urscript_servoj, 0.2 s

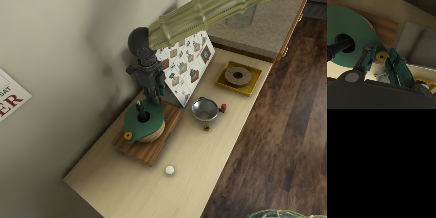R joints 125 22 45 82 -52 -69 35, 858 -119 144, 0 -1 -100, 9 -100 1, 34. Torso joints 576. Camera 526 183 675, 41 -41 -82, -80 -58 -12
servoj([2.1783, 0.3794, 0.7886, 1.4362, -0.9041, -1.2111, 0.6085])
rq_move(178)
set_torso([0.576])

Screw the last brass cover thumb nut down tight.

servoj([2.1379, 0.4118, 0.8643, 1.4360, -0.9747, -1.2545, 0.1893])
